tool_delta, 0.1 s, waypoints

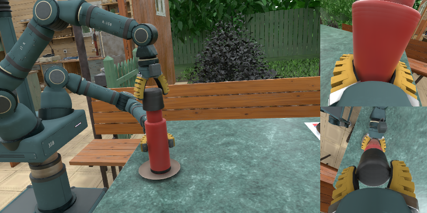R -49 202 848, 0 100 0, 89 0 46, 66. L -48 389 840, 17 4 -99, -99 0 -17, 69. Camera 496, -3 28 96, 99 10 0

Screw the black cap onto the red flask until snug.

R500500509500500500491 L500500500500499500490
